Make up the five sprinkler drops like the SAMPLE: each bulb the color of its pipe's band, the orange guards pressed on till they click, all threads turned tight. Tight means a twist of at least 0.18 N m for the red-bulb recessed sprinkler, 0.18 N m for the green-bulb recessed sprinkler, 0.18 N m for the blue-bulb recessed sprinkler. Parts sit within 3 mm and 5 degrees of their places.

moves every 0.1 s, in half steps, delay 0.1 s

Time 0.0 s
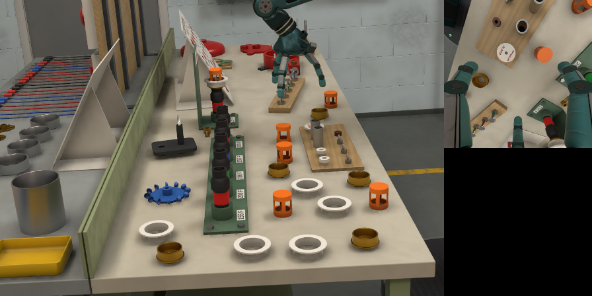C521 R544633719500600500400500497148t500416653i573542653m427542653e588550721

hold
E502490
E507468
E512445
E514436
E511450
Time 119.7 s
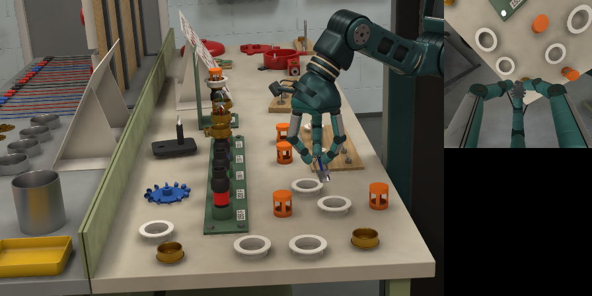C521 R539623555500600500593500536020t500481652i517510652m485509652e608587594

Ri495494497 B500500436
Ri495494497 B500500430
Ri495494497m502500499 B500500425
Ri495494497m502500499 B500500421
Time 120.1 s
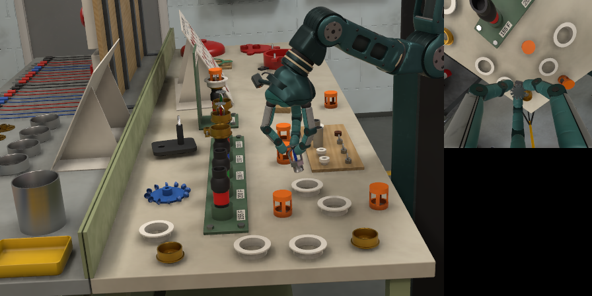C521 R527623574500600500599500515020t500481652i517510652m485509652e602587598

R500500500i495494497m502500499 B500500419
Ri495493497m503500499 B500500417
Ri495493497m503500499 B500500418
Ri495493497m503500499 B500500420
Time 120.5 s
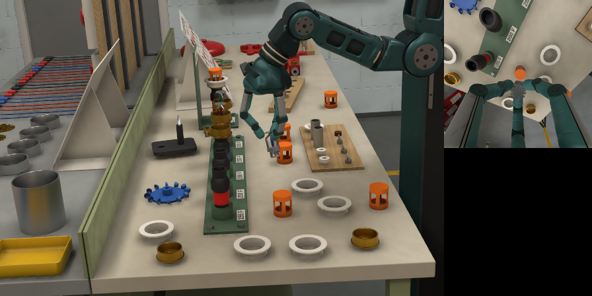C521 R518623598500600500600500491020t500481652i516510652m485509652e597587604

Ri495494497m503500499 B500500423
Ri495494497m503500499 B500500427
Ri495494497m503500499 B500500433
Ri495493497m503500499 B500500440
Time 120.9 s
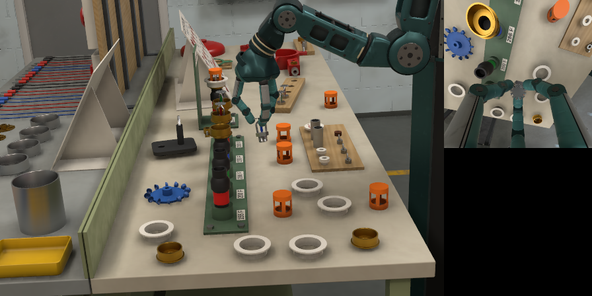C521 R516623619500600500596500472020t500481652i517510652m485509652e595587608

Ri495493497m503500499 B500500449
Ri495493497m503500499 B500500458
Ri495494497m503500499 B500500467
Ri495494497m503500499 B500500477
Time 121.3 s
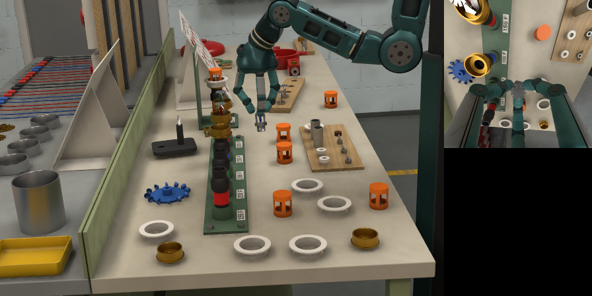C521 R517623637500600500590500456020t500481652i516510652m485509652e593587613

R500498497i495493497m503500499 B500500488
Ri495493497m503500499
Ri495493497m503500499
Ri495494497m503500499
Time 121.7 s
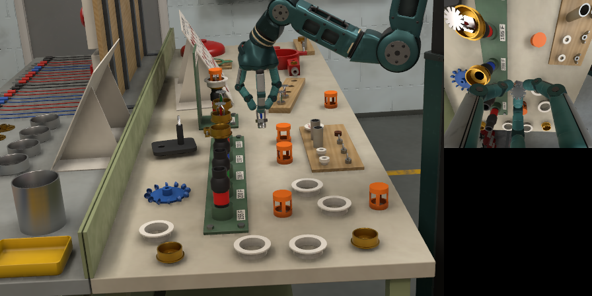C521 R517623640500600500588500453020t500481652i516510652m485509652e593587613

R500500500i495494497m503500499
Ri495493497m503500499
Ri495493497m503500499
Ri495493497m503500499
Ri495494497m503500499
Ri495494497m503500499
Ri495493497m503500499
R497496500i495493497m503500499
R479484499500498500500i495493497m503500499
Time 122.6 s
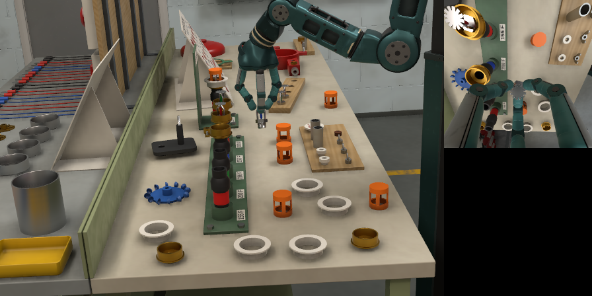C521 R517623639500600500588500453020t500481652i516510652m485509652e592587613

R456470500500496500500i495494497m503500499
R431458498500494500500i495494497m503500499
R414454498500494500500i495493497m503500499
R412466500499494499500i495493497m503500499
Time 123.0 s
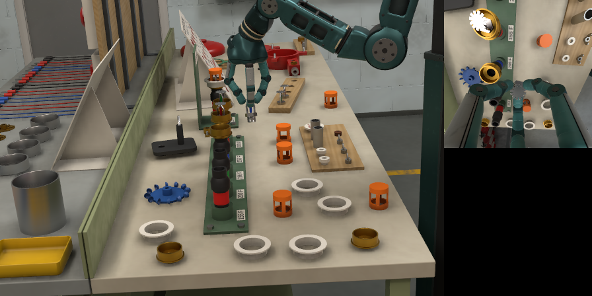C521 R507616639500600500590501456020t500481652i517510652m485509652e579584616

R425484501499494499500i495493497m503500499
R453502500i495494497m503500499
R480512498501498501500i495494497m503500499
R496512499i495493497m503500499
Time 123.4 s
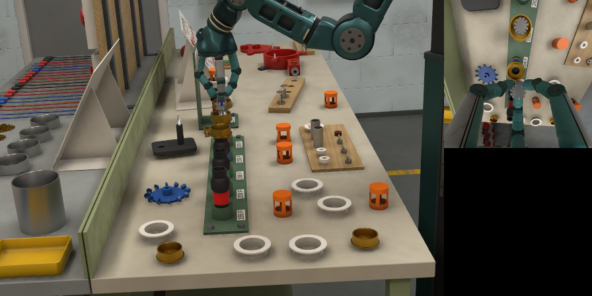C521 R493614639501600500591499459020t500481652i517510652m485509652e569580618

R500508500i495493497m503500499
R500506500i495493497m503500499
Ri495494497m503500499
R500500500i495494497m503500499
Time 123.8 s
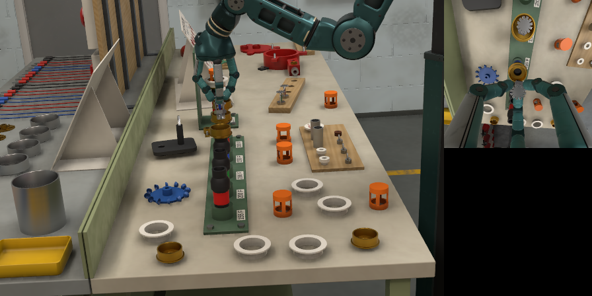C521 R493615639500600500591500459020t500481652i516510652m485509652e569580618

Ri495494497m503500499
Ri495493497m503500499
Ri495493497m503500499
Ri495494497m503500499
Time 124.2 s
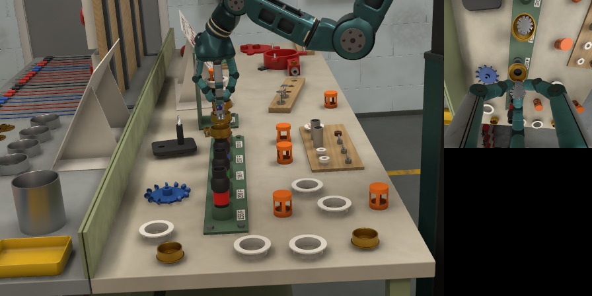C521 R493615639500600500591500459020t500481652i516510652m485509652e569580618

Ri495494497m503500499
R500502500501500501500i495494497m503500499
R501520499511500505500i495493497m503500499
R500538497521500509500i495493497m503500499
R501542496519500507500i495494497m503500499
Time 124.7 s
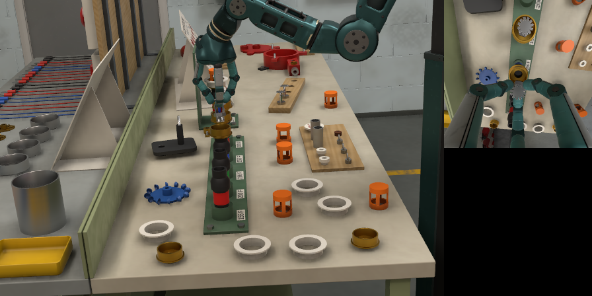C521 R493618639498600506591504459020t500481652i516510652m485509652e571581617

R501536499i495494497m503500499
R500528500501500501500i495494497m503500499
R499522501i495493497m503500499
Ri495493497m503500499
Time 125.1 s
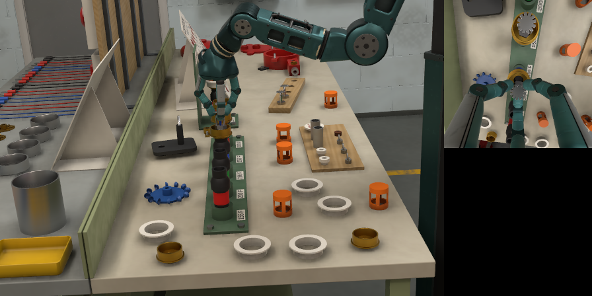C521 R493626639496599512591509460017t500484651i515508651m485509652e575583615

Rm506496497
R501500499i498499500
hold
Rm503498499
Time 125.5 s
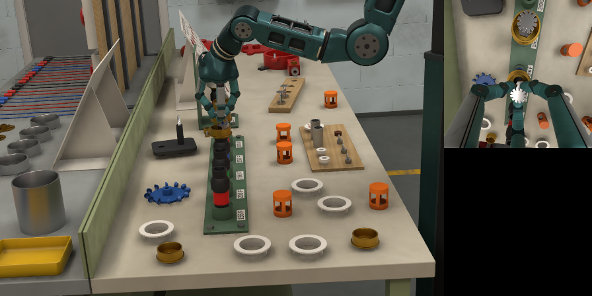C521 R493627639496599512591509460011t500485650i511506650m488507650e575583615

Rt500502500
hold
hold
Ri500499500m501498500
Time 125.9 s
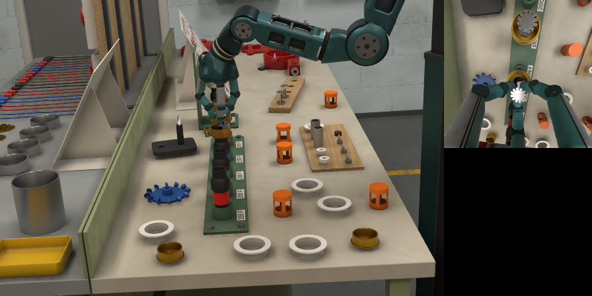C521 R493627639496599512591509460011t500485651i511506650m488507651e576583615

Rt500501500i501500501m500499501
Rt500499500i502500501m499499501
Ri503501501m499500500
R500494500i501501501m500499500
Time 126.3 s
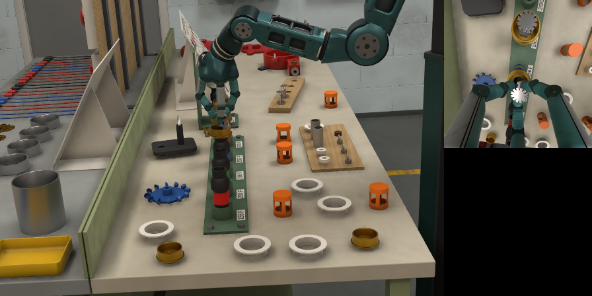C521 R493626639495599512591509460013t500485651i512507651m487507652e576583615

R500488500t500499501i501501501m499501500
R500486500t500499501
R500488500m501500500
Rt500498500i502501500m498501500
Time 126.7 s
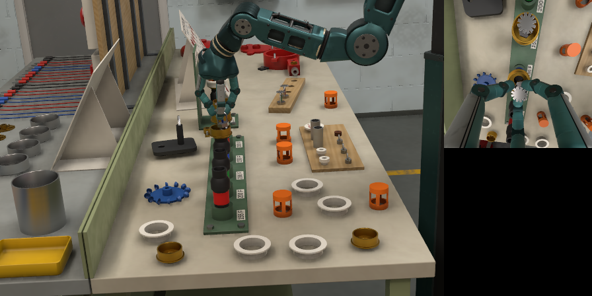C521 R493624639495599512591509460015t500484652i514508652m486508652e575583615

Rm497502500
Rt500499500
R500498500m498501500
Rm499500500
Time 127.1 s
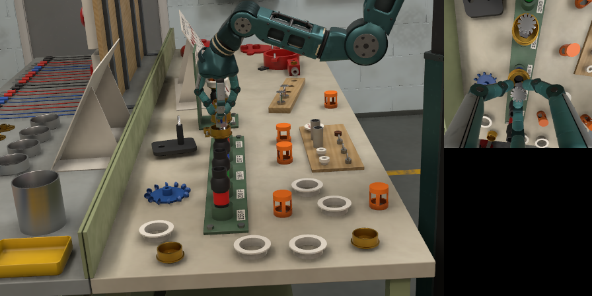C521 R493624639496599512591509460020t500482652i516509652m483510652e575583615

hold
hold
R500502503516500507500m501500501
R499504504527500512500
R500504500520498508500m502499500
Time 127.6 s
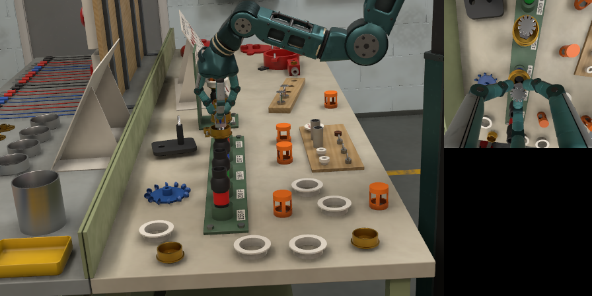C521 R493624640493598519591514461021t500482652i516509652m483510653e578584613

R500500500
R500500500501500501500
Rm503499499
hold
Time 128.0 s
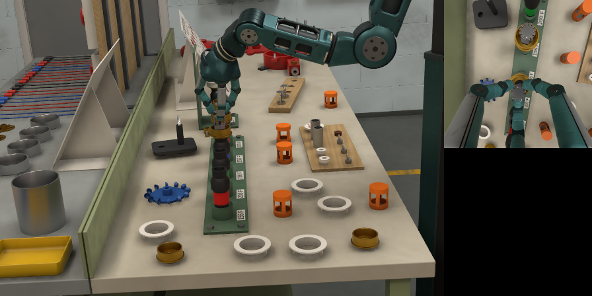C521 R492624640490596525591519462021t500482652i516509652m483510653e579584612

hold
Ri499499500m503498499
hold
hold
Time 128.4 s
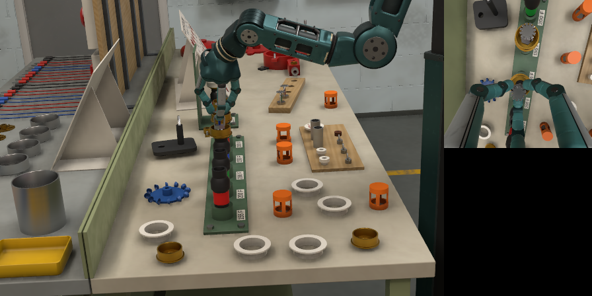C521 R492624640490596525591519462020t500482652i516509653m484509653e579584612

R500498503t500501501
R500496506
R500496506t500501500m503498498
R500498506
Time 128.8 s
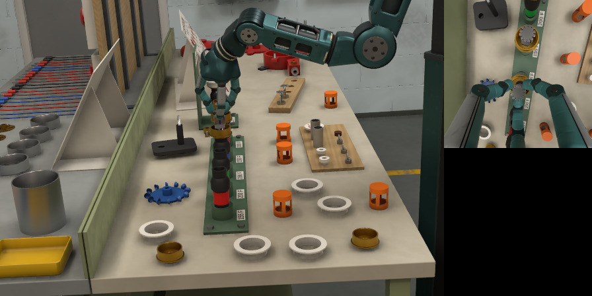C521 R492624641490596525591519462020t500482653i516509653m484509653e579584613

R500500506i498499499
R500502503
Rt500501499
hold
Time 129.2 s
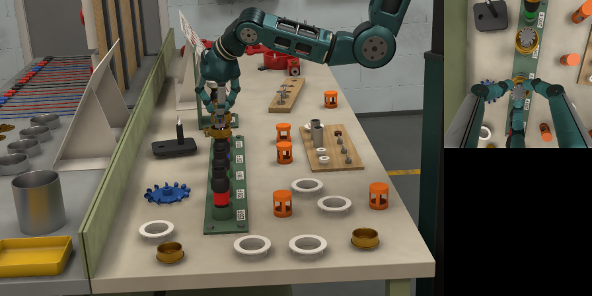C521 R492624642490596524591519462020t500482653i516509652m485509652e579584613

Ri498499500
R500500503
R499502504
R499504504t500502499
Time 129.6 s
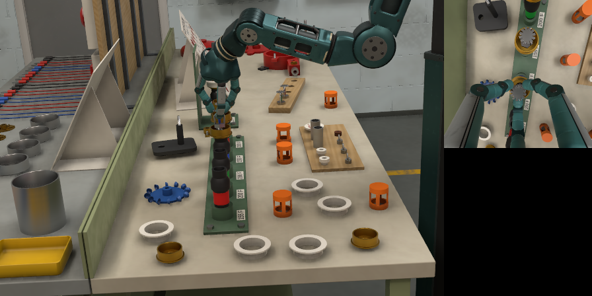C521 R492624642490596525591519462020t500482653i516509653m485509652e579584613

R500504500i498499499
R500506500
R501506499
R500504500i498499499
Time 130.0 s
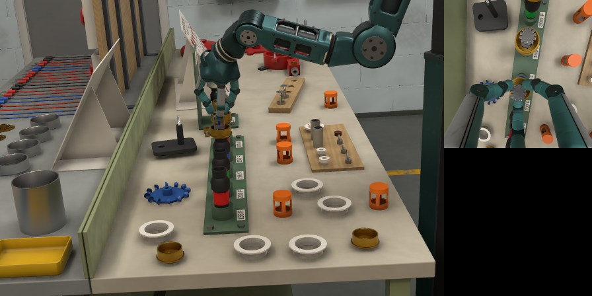C521 R492626642490596525591519462019t500482652i516509653m484509652e579584613

R500502500
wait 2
Ri498499499
Rt500502500
Ri498499498
hold
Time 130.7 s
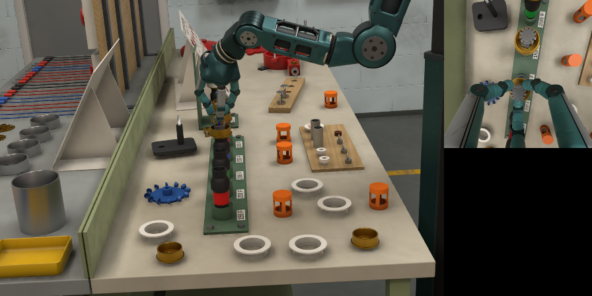C521 R492626642490596525591519462019t500482653i515509653m485509652e579584613

hold
R501500499
R503500494
R503500491t500501499
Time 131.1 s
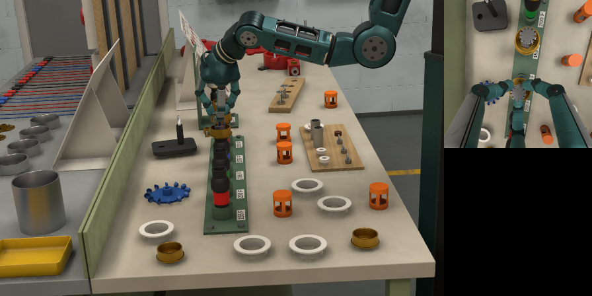C521 R492626642490596524591519462019t500482653i516509652m485509652e579584613

R501500493i498499500
R501500493
R501500493
R501502496
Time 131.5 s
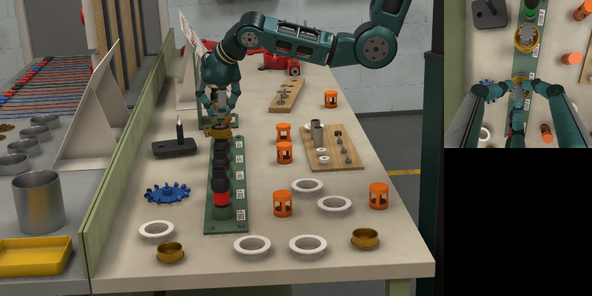C521 R493626640490596524591519462018t500482652i515509652m485509652e579584612

R501502496m502499499
Ri499499500
Rm502499500
hold
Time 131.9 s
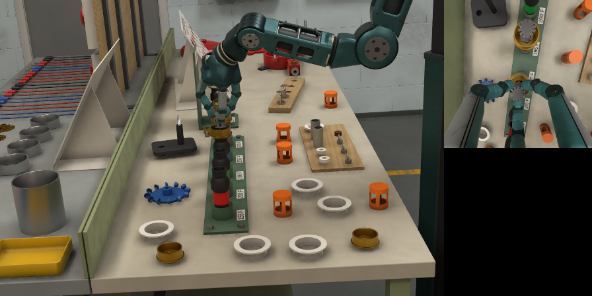C521 R493626640490596525591519462018t500482652i515508652m485508652e580584612

Rm501499500
Ri501500500
hold
hold
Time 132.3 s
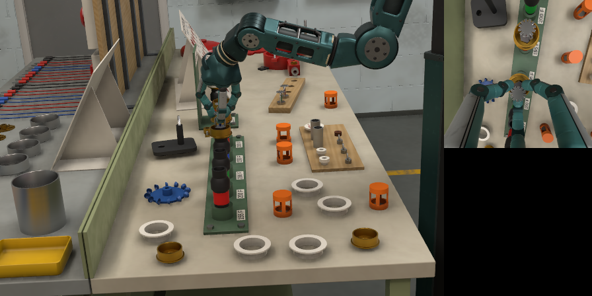C521 R493626640490596525591519462017t500482652i515508652m486508652e580584612

R500500500
hold
Rt500496500i504502500m496502500
R499500501t500490500i507504500m491505500
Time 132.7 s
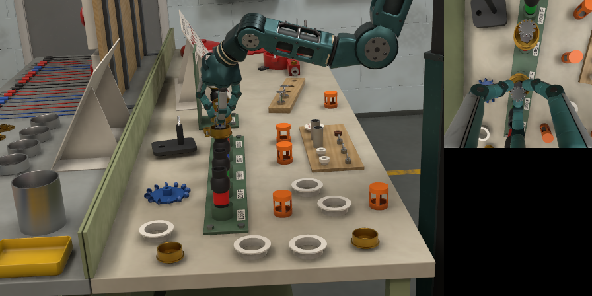C521 R493627640490596525591519462018t500482652i515509653m485508652e580584612

Rt500490500i507504500m490506499
R500498503t500494500
Rt500499500m498501500
R500500500
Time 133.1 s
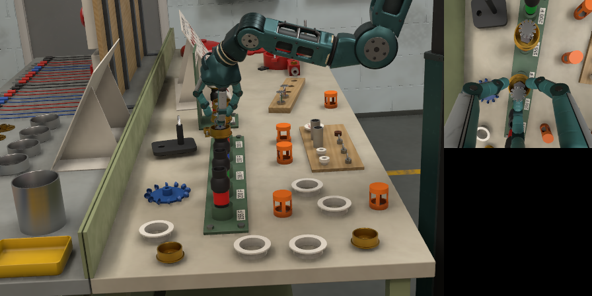C521 R493626640490596524591519462036t500473652i522513653m477513652e579584612

R500500500496500499500
R499498499489500495500
R499496499481500491500
R500496500479500491500
